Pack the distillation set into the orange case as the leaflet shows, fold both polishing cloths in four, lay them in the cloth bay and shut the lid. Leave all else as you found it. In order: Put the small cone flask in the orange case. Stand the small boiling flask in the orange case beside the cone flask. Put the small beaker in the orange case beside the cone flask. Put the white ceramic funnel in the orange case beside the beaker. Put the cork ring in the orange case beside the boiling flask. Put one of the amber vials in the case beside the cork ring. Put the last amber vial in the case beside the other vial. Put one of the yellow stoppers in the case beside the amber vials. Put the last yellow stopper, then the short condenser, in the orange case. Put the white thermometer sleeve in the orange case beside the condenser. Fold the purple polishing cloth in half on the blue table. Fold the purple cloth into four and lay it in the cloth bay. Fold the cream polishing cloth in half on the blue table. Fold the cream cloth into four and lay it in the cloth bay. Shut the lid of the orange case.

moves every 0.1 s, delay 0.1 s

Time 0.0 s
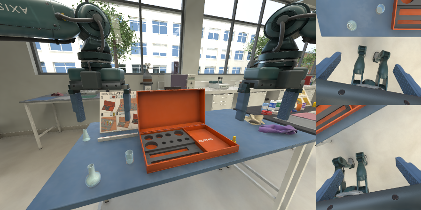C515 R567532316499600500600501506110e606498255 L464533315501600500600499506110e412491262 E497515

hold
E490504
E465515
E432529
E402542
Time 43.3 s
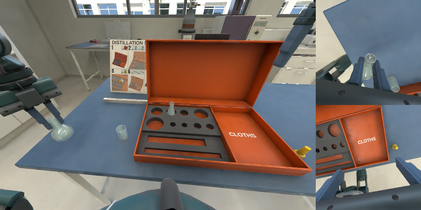C538 R578522306500600500600500493110e609488241 L423565303511599497561496579019e367537253 E505538

L513494509507510505500e506485512
L514494509507510505500
L514495509507511504500
L515495509507511504500
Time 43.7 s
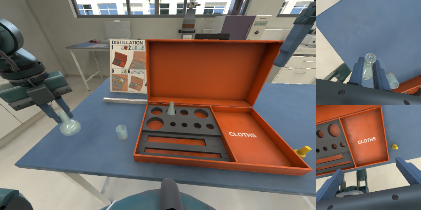C538 R578521306500600500600501493110e609488241 L429562306503600506573494568019e370531259 E505538

L515494509507511505500
L515494509507511505500
L515494510507511505500
L515494510507510505500
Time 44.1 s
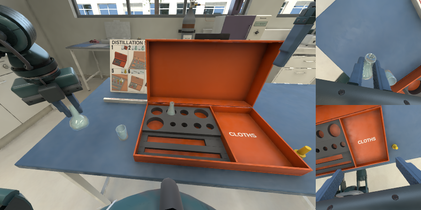C538 R578521306500600500600500493110e609488241 L435560310498599516584493555019e373526264 E505538

L515494509507510505500
L515494509507511505500
L515494509507511504500
L515494509507511504500
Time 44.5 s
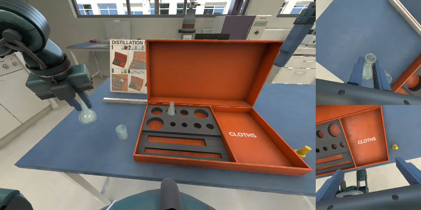C538 R578521306500600500600500493110e609488241 L441557314494596527591495540019e377521270 E505538

L515495509507510505500
L516496509507510505500
L517496509507511505500
L517496510507511504500e512489509
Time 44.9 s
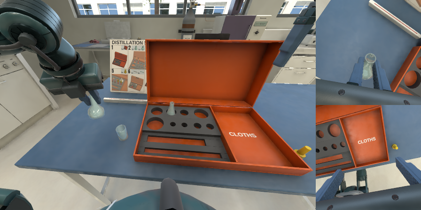C538 R578521306500600500600500493110e609488241 L448555318492592537597498525019e381517275 E505538

L520497510508510502500
L524497511509510500500
L526499511509511499500
L526500511509510499500
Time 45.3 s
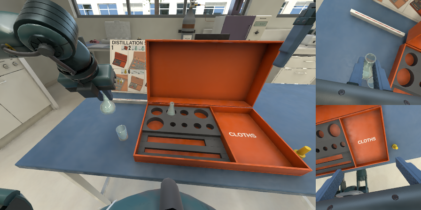C538 R578522306500600500600501493110e609488241 L457554323496587549600499510019e386514279 E505538

L526500510510510499500
L527500510510510499500
L527501510509510498500
L527501510509510498500
